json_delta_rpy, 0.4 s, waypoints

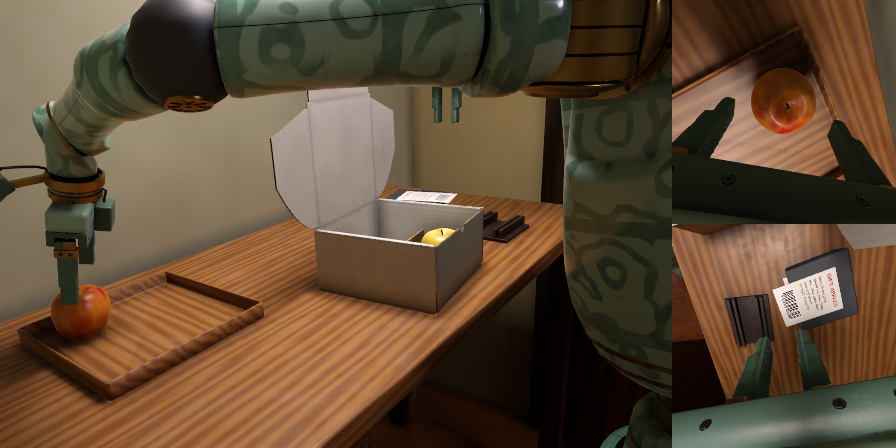R 550 -125 246, 1 1 -100, 93 37 1, 25. L 582 577 100, 25 11 -96, 90 -40 19, 92. Base. Camera -177 661 352, 79 -54 -29, -58 -81 -6

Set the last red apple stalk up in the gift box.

{"right": {"position": {"x": -0.2, "y": 0.0, "z": 0.1}}, "left": {"position": {"x": 13.2, "y": 5.2, "z": -58.9}}, "base": {"forward": 0.0, "left": 0.2, "turn_left": 0.0}}
